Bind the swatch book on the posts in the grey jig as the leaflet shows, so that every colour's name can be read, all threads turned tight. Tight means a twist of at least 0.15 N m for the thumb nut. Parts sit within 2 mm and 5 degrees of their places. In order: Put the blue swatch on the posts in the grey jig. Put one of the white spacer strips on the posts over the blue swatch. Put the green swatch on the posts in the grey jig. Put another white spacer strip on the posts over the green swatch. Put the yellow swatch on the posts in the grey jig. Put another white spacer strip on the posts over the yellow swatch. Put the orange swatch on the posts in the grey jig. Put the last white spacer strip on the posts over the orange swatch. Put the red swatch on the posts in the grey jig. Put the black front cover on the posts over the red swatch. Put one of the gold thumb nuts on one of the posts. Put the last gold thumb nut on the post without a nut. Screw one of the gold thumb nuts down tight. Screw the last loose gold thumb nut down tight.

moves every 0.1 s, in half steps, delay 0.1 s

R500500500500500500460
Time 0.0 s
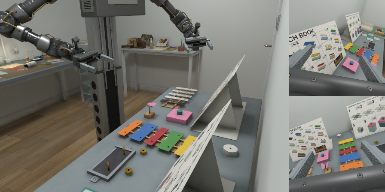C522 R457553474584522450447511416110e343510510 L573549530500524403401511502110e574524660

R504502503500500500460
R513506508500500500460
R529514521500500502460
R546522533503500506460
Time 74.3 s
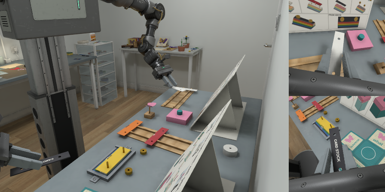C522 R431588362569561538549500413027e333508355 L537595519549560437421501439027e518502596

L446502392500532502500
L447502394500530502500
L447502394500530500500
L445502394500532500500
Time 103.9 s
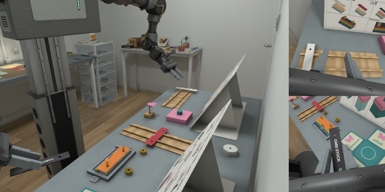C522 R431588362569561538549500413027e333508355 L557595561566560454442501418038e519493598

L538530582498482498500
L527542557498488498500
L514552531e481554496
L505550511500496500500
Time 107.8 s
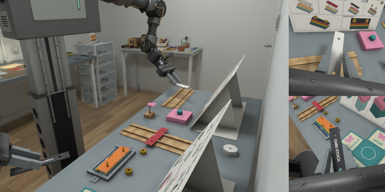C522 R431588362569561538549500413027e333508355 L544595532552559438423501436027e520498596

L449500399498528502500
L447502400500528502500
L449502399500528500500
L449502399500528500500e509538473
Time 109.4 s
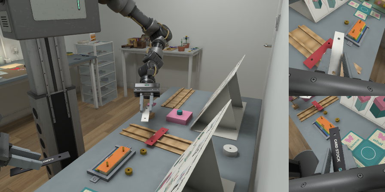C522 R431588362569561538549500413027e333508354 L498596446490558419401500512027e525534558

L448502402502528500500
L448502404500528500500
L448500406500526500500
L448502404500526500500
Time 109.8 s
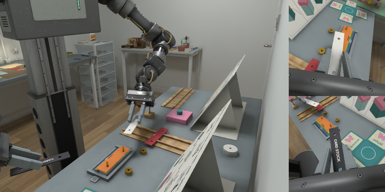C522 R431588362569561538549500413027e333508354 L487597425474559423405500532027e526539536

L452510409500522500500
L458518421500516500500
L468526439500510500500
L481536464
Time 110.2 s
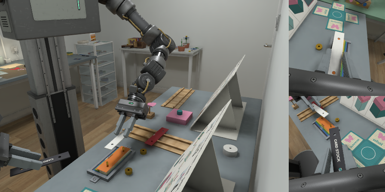C522 R431588362569561538549500413027e333508354 L476599405462559429412500547027e522541513

L492542485500502500500
L498534496
L500520498
L500508500
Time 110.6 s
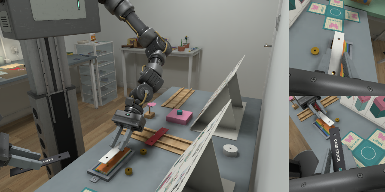C522 R431588362569561538549500413027e333508354 L473607400460559430413500550027e517544506

L500502500
L500500500
hold
hold
L500502500
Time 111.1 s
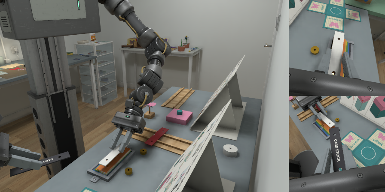C522 R431588362569561538549500413027e333508354 L473608400460559430413500550027e516544505

L500504500
L500504500
L500504502
L500506502
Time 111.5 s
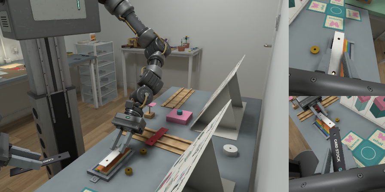C522 R431588362569561538549500413027e333508354 L473609400460559430413500550027e516545505

L500506500
L500504500
L500504500
L500504500
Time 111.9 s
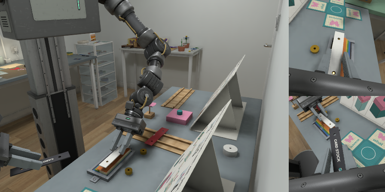C522 R431588362569561538549500413027e333508354 L473610400460559430413500550027e516545505

hold
hold
hold
L500506500
L500510500
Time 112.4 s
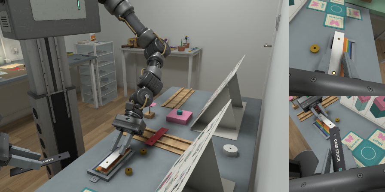C522 R431588362569561538549500413027e333508354 L473610400460559430413500550027e515545505

L500512500
L500510500
hold
hold
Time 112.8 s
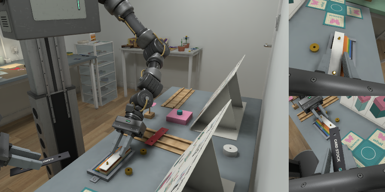C522 R431588362569561538549500413027e333508354 L473612400460558430413500550027e515546505

hold
L500504502
L500502502
hold
hold
L500502504
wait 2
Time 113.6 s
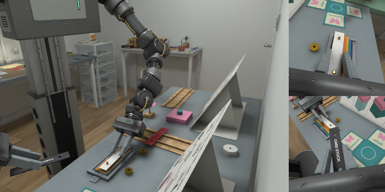C522 R431588362569561538549500413027e333508354 L473613400460559430413500550027e515546505

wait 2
L500500500500500500510
L500502500
hold
L500498500
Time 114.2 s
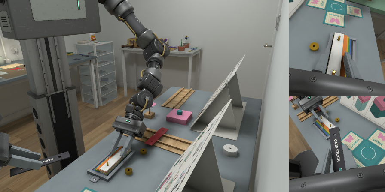C522 R431588362569561538549500413027e333508354 L473613400460559430413500550037e515546505

L500490500
L502478502500500500507
L507464507
L514452512500502500500
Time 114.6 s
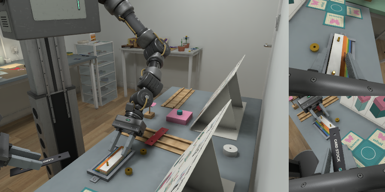C522 R431588362569561538549500413027e333508354 L474611400460559430413500550044e516545505

L528458529
L542472545500502500500
L558484561500504500500
L567492568500506500500
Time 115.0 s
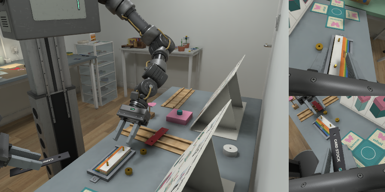C522 R431588362569561538549500413027e333508355 L479603406459559430414500550044e523540512

L570498574
L569500572500504500500
L569504572502506500500
L570504574
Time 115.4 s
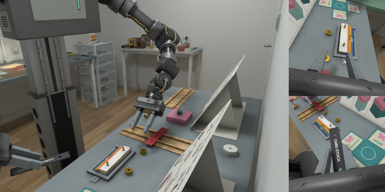C522 R431588362569561538549500413027e333508354 L494601421457559432415500553044e530534525

L563508567500504500500
L555510558500504500500
L542518543
L526524527
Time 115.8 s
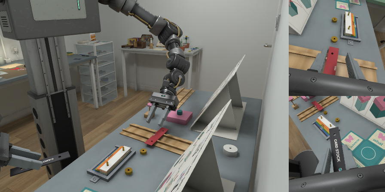C522 R431588362569561538549500413027e333508354 L508603435455560433417500556044e535528536

L514526514
L507520505
hold
L500504502
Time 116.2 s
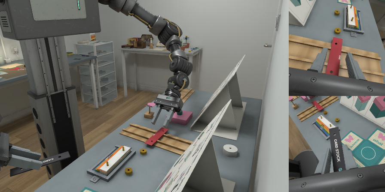C522 R431588362569561538549500413027e333508354 L512608439455560434417500556044e534529536

hold
hold
L495510495
L493522491
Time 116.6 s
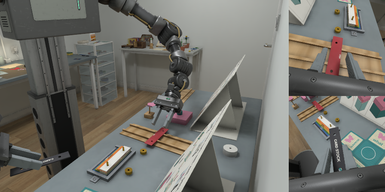C522 R431588362569561538549500413027e333508354 L512608439455560434417500556044e534529536

L493530491
L495534493
L498528496
L498520500
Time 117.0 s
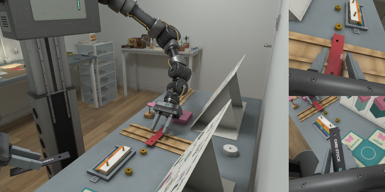C522 R431588362569561538549500413027e333508354 L511615437455560434417500556044e532532533

hold
hold
hold
L500500500500500500483
hold
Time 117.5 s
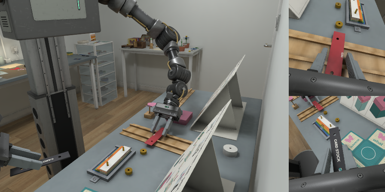C522 R431588362569561538549500413027e333508354 L511617438455560434417500556044e531534532

hold
L500500500
hold
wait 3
L500488500
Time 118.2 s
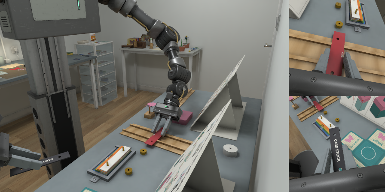C522 R431588362569561538549500413027e333508354 L511617438455560434417500556033e531534532

L500474498
L498454496
L491440491
L477440477500500500500
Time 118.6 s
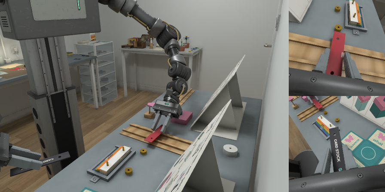C522 R431588362569561538549500413027e333508354 L510612437455560434417500556033e532531534

L461452461500498500500
L443470443500496500500
L431482430500496500500
L426492424500496500500
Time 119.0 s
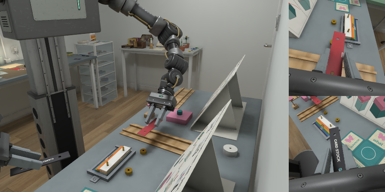C522 R431588362569561538549500413027e333508354 L500601428457560433416500554033e532532529

L424498423500496500500
L424502425500494500500
L427504428
L436508435500496500500
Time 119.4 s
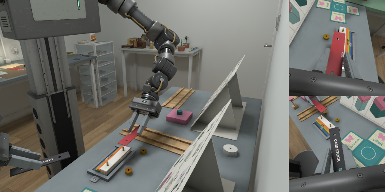C522 R431588362569561538549500413027e333508354 L486601413458560432415500552033e527537518

L447514446500496500500
L463524464
L477530481
L489526489
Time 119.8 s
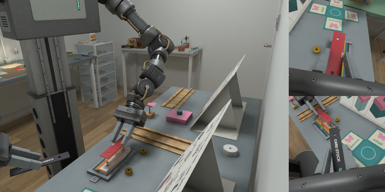C522 R431588362569561538549500413027e333508354 L474604402460560431413500550033e520542507

L496516497
L500510500
hold
hold
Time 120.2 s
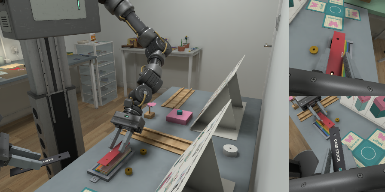C522 R431588362569561538549500413027e333508354 L473608400460560431413500550033e517544505

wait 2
L500502502
L500504500
L500504500
L500504500
